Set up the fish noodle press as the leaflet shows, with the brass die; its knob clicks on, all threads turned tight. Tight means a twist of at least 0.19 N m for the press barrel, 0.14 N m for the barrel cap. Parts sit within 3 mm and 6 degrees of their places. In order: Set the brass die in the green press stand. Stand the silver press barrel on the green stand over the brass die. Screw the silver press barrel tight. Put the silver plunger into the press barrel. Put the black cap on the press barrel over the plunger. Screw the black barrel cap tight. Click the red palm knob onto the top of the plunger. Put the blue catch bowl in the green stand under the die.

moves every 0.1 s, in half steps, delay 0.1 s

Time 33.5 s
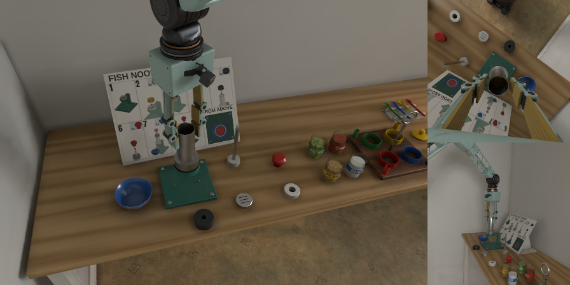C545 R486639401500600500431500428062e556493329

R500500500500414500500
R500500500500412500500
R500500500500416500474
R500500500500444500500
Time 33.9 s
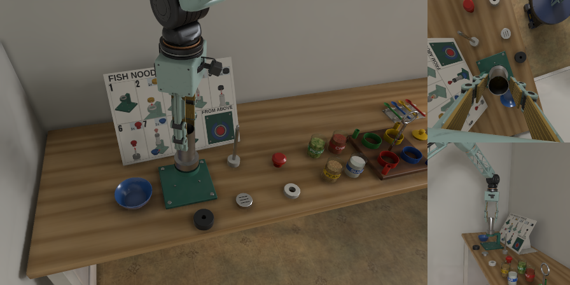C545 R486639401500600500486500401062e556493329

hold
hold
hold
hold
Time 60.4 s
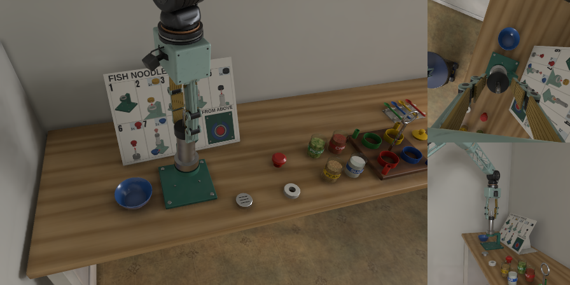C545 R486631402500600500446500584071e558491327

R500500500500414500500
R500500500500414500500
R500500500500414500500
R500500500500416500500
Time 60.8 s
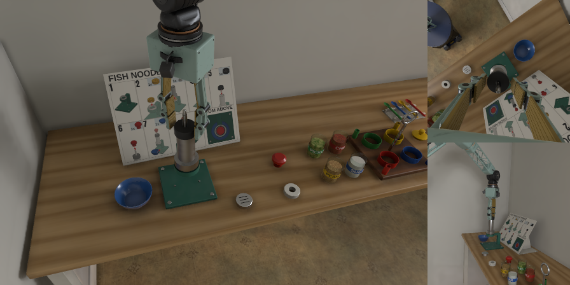C545 R486631402500600500407500538071e558491327

R500500500500416500500
R500500500500416500500
R500500500500414500500
R500500500500414500500
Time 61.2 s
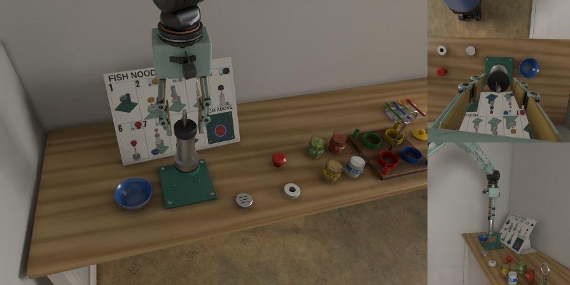C545 R486631402500600500402500478071e558491327

R500500500500414500500
R500500500500414500500
R500500500500414500500
R500500500500416500500
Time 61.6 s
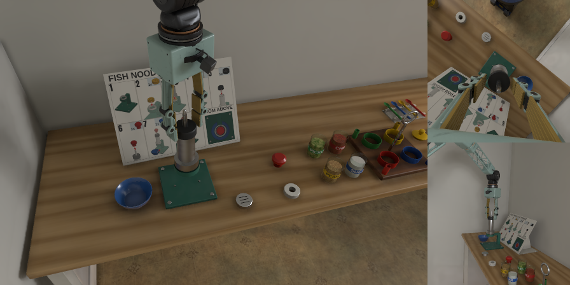C545 R486631402500600500434500425071e558491327

R500500500500416500474
R500500500500436500500
R500500500500470500500
hold
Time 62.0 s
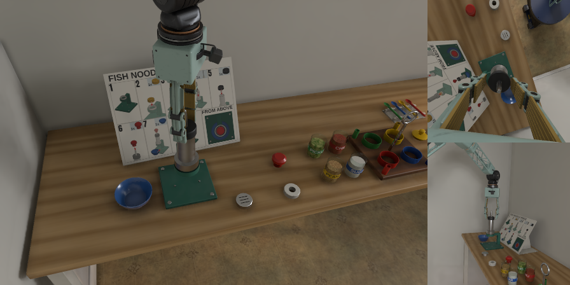C545 R486631402500600500476500403071e558491327

R500500500500500500500
hold
hold
R501500501500522500500
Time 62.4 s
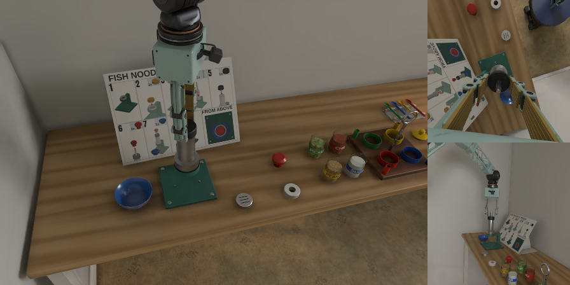C545 R485631401500600500479500402058e558491327

R501500501500554500500
R501500501500578500500
R501500501500586500500
R501500501500588500500
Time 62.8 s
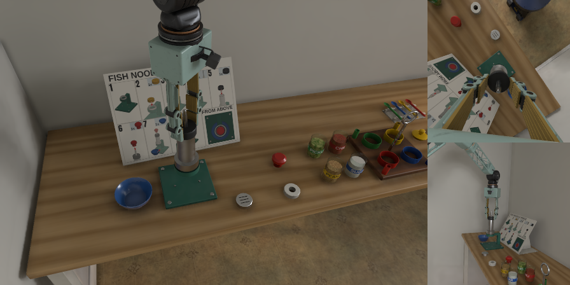C545 R486631402500600500443500418058e558491327

R501500501500586500500
R500500500500586500500
R500500500500586500500
R500500500500586500500
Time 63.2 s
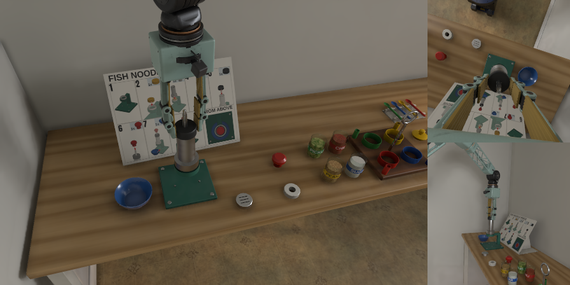C545 R486631402500600500406500466058e558491327

R500500500500584500500
R499500501500584500500
R499500501500586500500
R497500500500586500500
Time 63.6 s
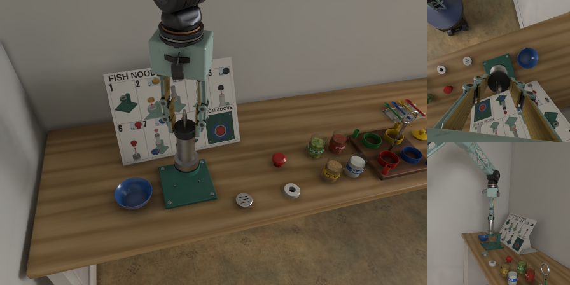C545 R486631402500600500403500526058e558491327

R497500500500586500500
R497500500500584500500
R497500500500584500500
R496500501500586500500
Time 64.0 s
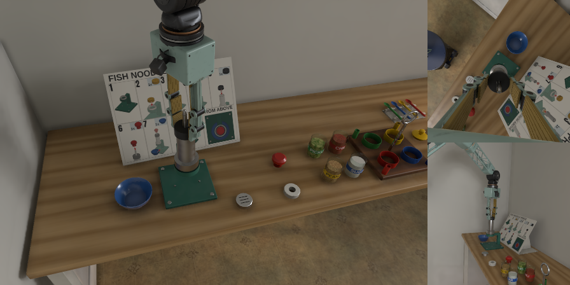C545 R486632402500600500436500577058e558491327

R496500501500586500500
R496500501500586500500
R496500501500586500500
R496500501500584500500
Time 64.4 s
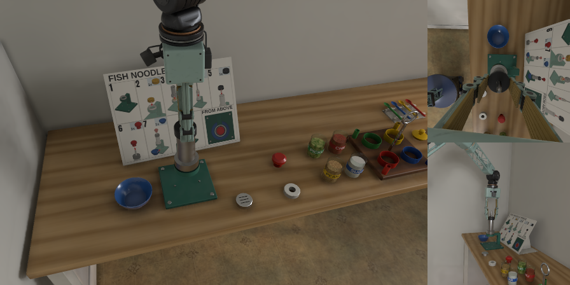C545 R486632401500600500493500600058e558491327

R494500503500584500500
R496500504501586501500
R496500504501564501500
R496500504501532501500
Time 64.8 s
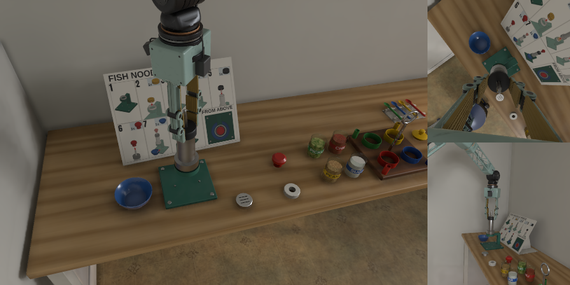C545 R486632401501600500550500586058e558491327

hold
hold
R496500504501498501513
hold
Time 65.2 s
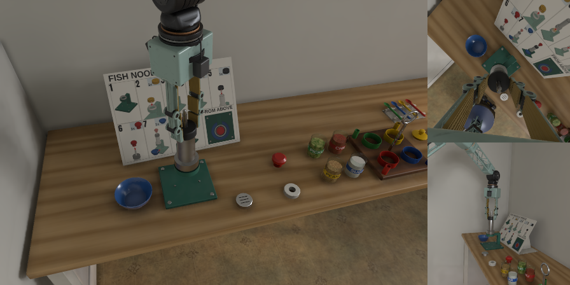C545 R486632401501600499557500582058e558491327

hold
hold
hold
R500500500500478500500
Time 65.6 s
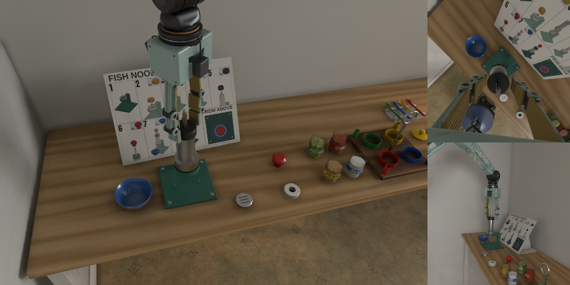C545 R486632402500600500556500583071e558491327

R500500500500444500500
R500500500500420500500
R500500500499414501500
R500500500499414501500
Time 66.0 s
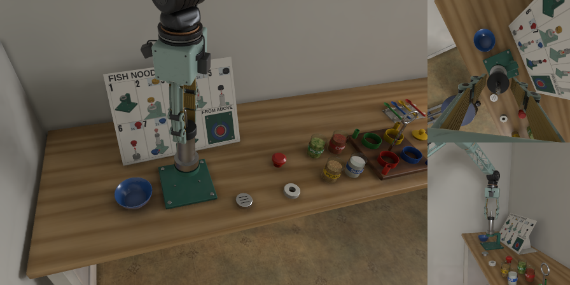C545 R486632402500600500519500598071e558491327

R500500500500414500500
R500500500500412500500
R500500500500412500500
R501500501500414500500
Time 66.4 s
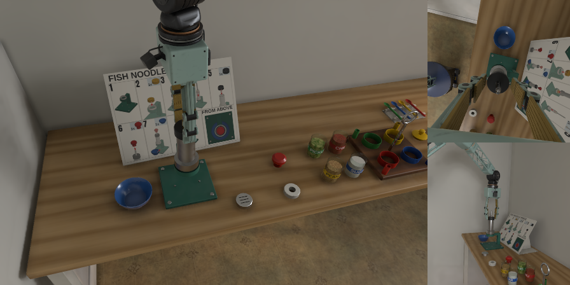C545 R486632402500600500458500591071e558491327

R500500500500414500500
R500500500500414500500
R500502500500414500500
R500500500500414500500
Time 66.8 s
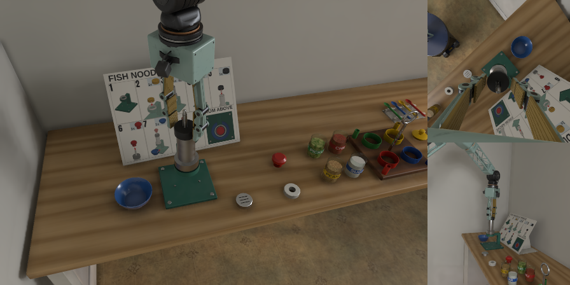C545 R486632402500600500413500549071e558491327

R500500500500414500500
R500500500500414500500
R500500500500414500500
R500500500500414500500
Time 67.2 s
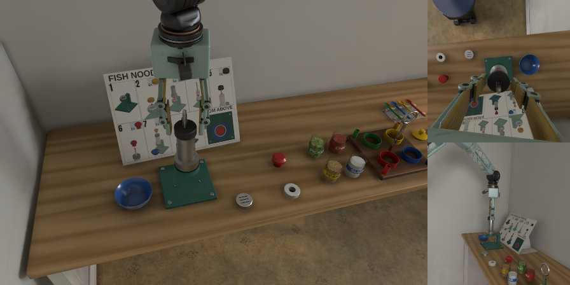C545 R486632402500600500401500489071e558491327

R500500500500414500500
R500500500500412500500
R500500500500414500500
R500500500500414500500
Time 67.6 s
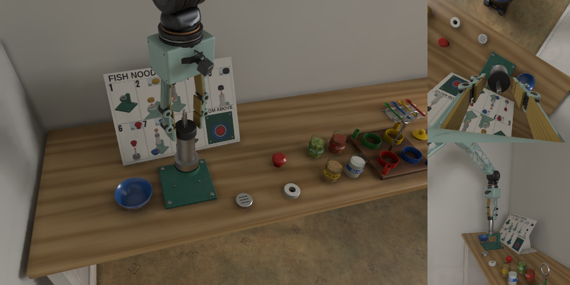C545 R486632402500600500421500439071e558491327

R500500500500414500500
R500500500500414500500
R500500500500414500500
R500500500500430500474
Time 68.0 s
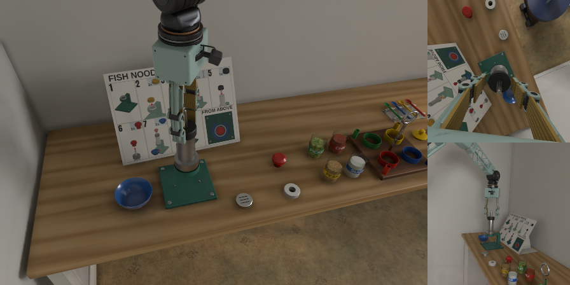C545 R486632402500600500478500402071e558491327

R500500500500462500500
R500500500500488500500
hold
R500500500
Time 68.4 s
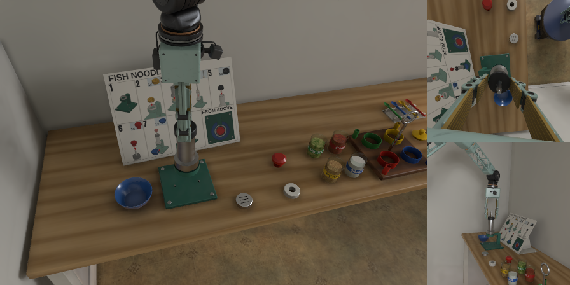C545 R486632401500600500503500400058e558491327

hold
R500500503500516500500
R500500503500548500500
R500500503500576500500
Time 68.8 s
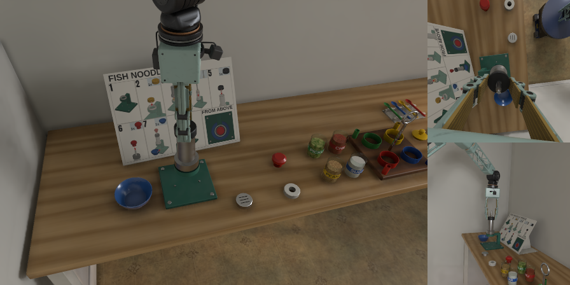C545 R486632401500600499496499400057e558491327

R500500503500586500500
R500500503500588500500
R500500503500588500500
R499500501500586500500
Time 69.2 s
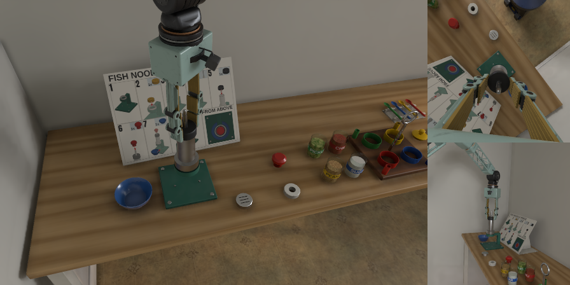C545 R486632401500600499440500420057e558491327

R499500501500586500500
R499500501500588500500
R499500501500588500500
R499500501500588500500
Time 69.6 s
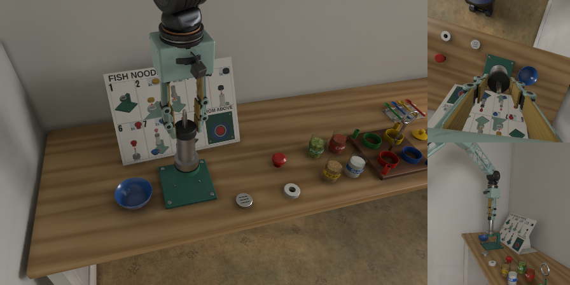C545 R486632402500600500405500469057e558491327

R499500501500586500500
R499500501500586500500
R499500501500588500500
R499500501500588500500
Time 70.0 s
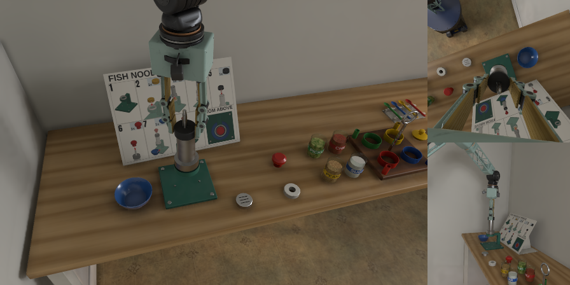C545 R486632402500600500404500529057e558491327

R499500501500588500500
R499500501500588500500
R496500501500588500500
R496500501500586500500
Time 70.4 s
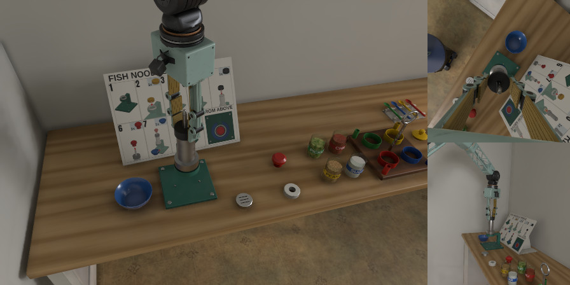C545 R486632401500600500439500579057e558491327

R497500503500586500500
R497500503500586500500
R497500503500588500500
R497500503500590500500
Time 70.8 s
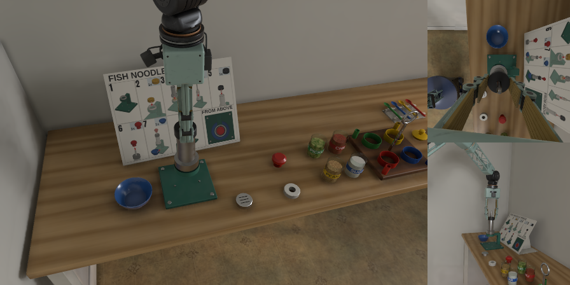C545 R486632401500600500494500600057e558491327

R497500503499574501500
R500500503500546500500
hold
hold
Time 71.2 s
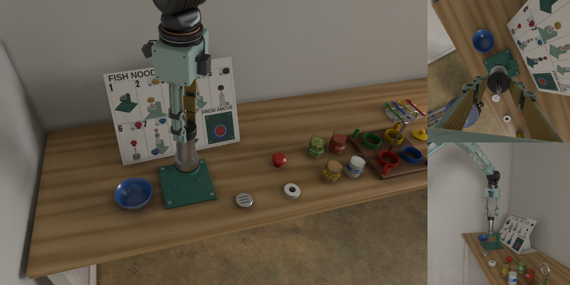C545 R486632401500600500533500595058e558491327

hold
R499500501501506501518
hold
hold
hold
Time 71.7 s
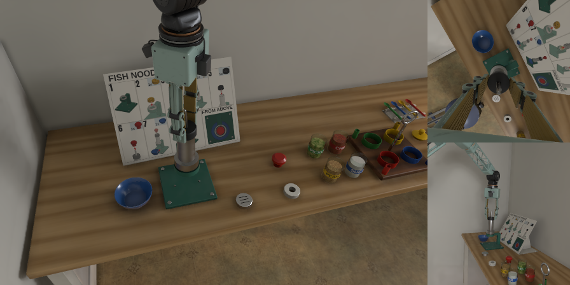C545 R486632402500600500534500594063e558491327

hold
hold
R500492500
R500474500
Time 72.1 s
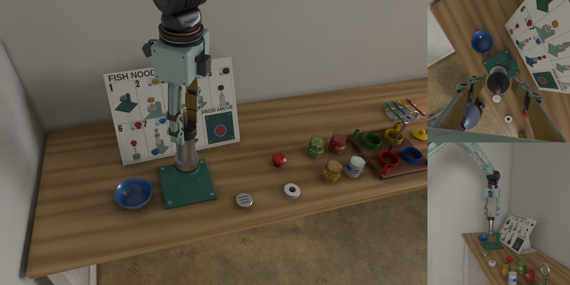C545 R485632402500600500535500594076e558491327

R501454501500498500500
R504436501500492500500
R520442506499486499496
R551468517499480499500
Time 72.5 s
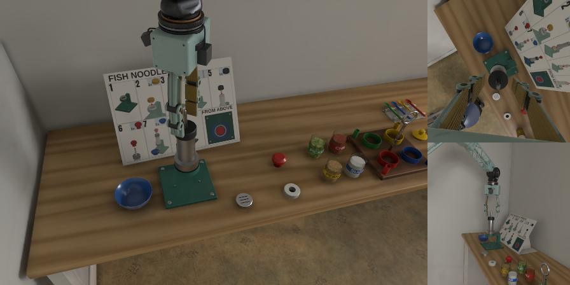C545 R486624402500600500533500594076e560488325

R580506530499474499500
R600538536500468500500
R606552536500462500500
R607558538500458500500
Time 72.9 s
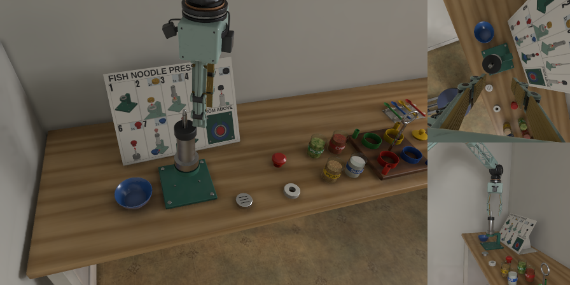C545 R497622406500600500519500598072e568484327

R604562538499456499500
R603566536500456497500
R602570535501454499500
R600570533501454499500
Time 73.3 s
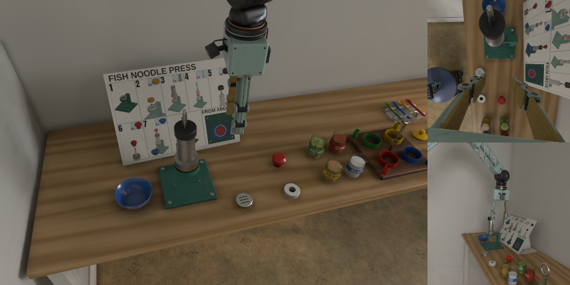C545 R521636415499600499485501599072e577485335

R599574535501454499500
R594576533503456497500
R593580532503458497500
R589582530503462497500
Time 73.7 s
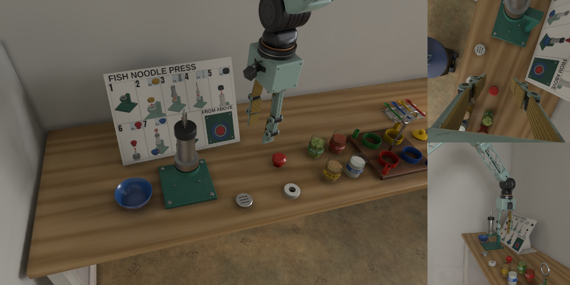C545 R542651422499600499454500589072e585489344

R580582528501468499500
R565574523501476499500
R544560516501484499500
R523542509503490497500
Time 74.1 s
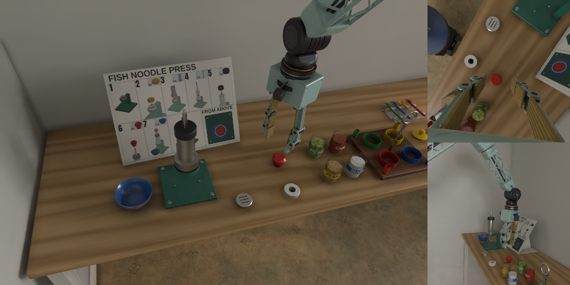C545 R558667427499600499434500575072e591496355

R508526503503494497500
R503510500
hold
hold
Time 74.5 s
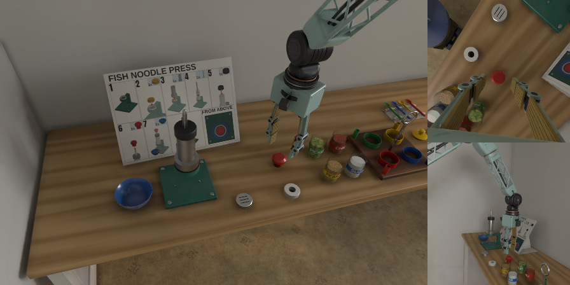C545 R561674429500600499430500571072e591500358

hold
R500518500
R500538500
R501560501
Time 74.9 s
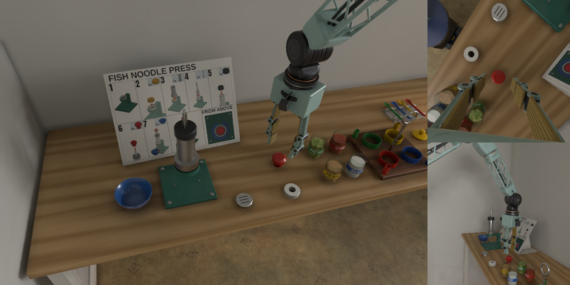C545 R561674428500600500430500572072e591500358

R503566500
R501554499
R499536499
R500514500
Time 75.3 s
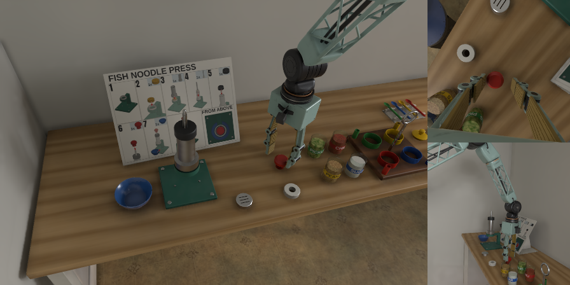C545 R562686429500600499430501572072e589508364

hold
hold
R500498500500500500462
hold
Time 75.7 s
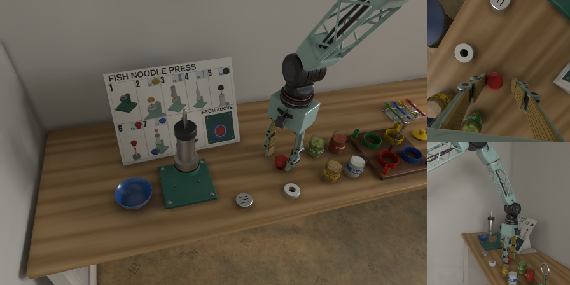C545 R562689428500600500430500572072e589509365

R499500501
hold
hold
hold
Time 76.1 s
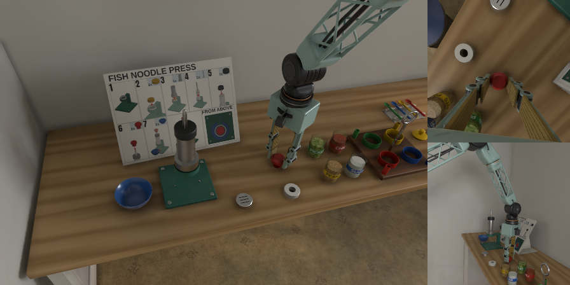C545 R561688429500600500430500572047e589509365

hold
hold
R494482497500498500500
R486462494500494500500
R465430487500484500500
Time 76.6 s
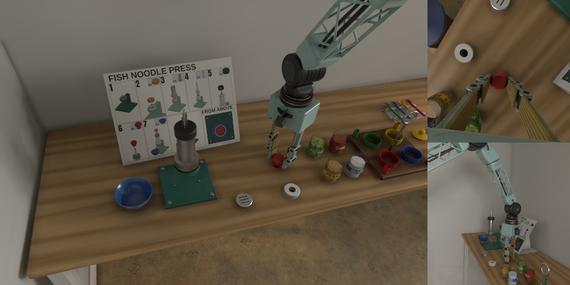C545 R561688429500600500430500571046e589508364

R444410483500476500500
R428396475499468499500
R424394474499464499500
R421396474497460500500
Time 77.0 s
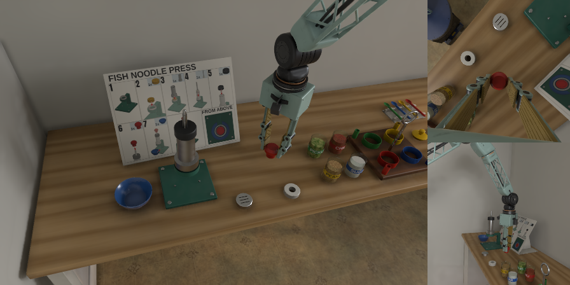C545 R551671425500600501420499560046e586498354

R421398474497456500500
R418398474497454500500
R417400472497452500500
R417400472499452501500
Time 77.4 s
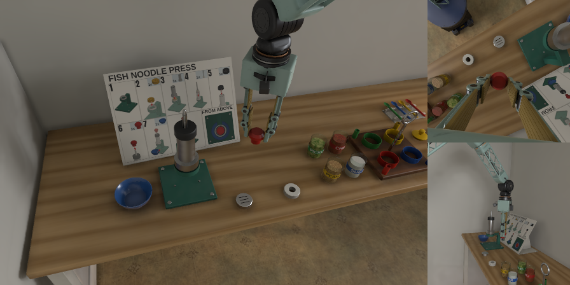C545 R535649420501600501406500533046e581488342

R417402472499452501500
R415404471497454503500
R413406471497454500500
R413408471497456500500
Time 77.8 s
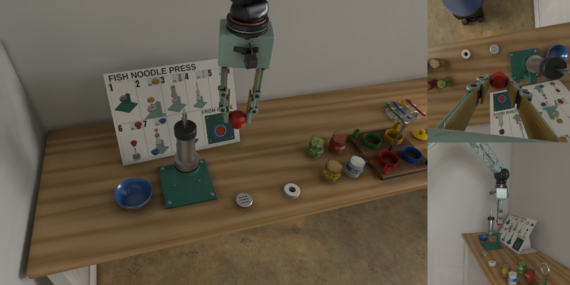C545 R518629414500600501400500500046e576482331

R408410470499458501500
R408416470499462501500
R408424470499466501500
R415452474499474501500
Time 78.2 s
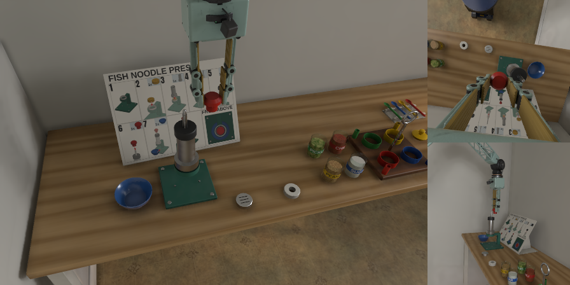C545 R500610407501600500405501470046e570481324

R431478478499480501500
R456506487497488503500
R479520496499494504500
R494518500500496503500
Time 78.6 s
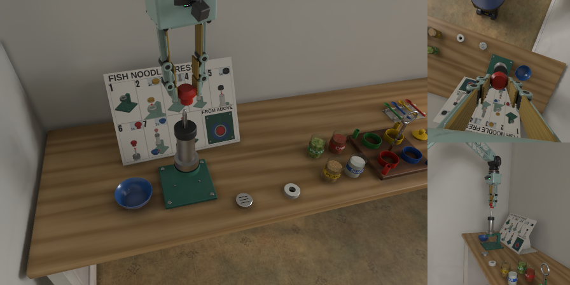C545 R486604403502600500410501456046e563484322

hold
hold
hold
R501512499
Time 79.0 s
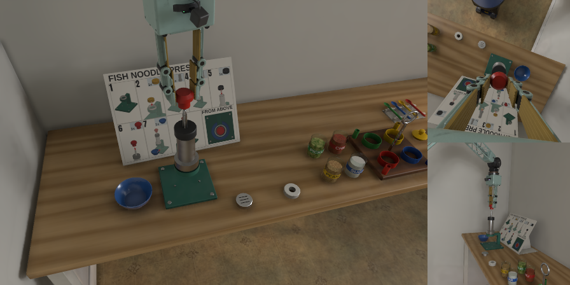C545 R485606403500600500411500454046e563484322

R501524499
R500530500
R500526500
R500524500
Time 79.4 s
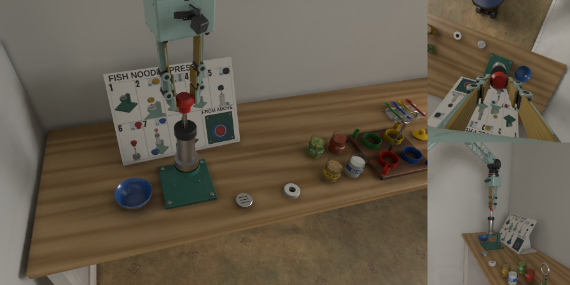C545 R485610402500600500411500454046e562485323

R500524500
R500522500
R501526501
R500532500
